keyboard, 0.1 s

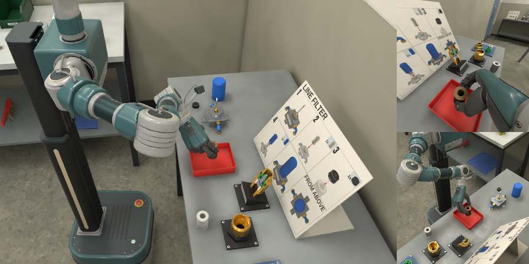R 58 882 816, 49 86 18, 35 -1 -94, 29, tips 15 23 124, 23 68 125, 7 68 125, -10 43 56, -22 42 51. Base. Camera 968, 1 70 71, 100 -1 0

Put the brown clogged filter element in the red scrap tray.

> a1 f9 x15
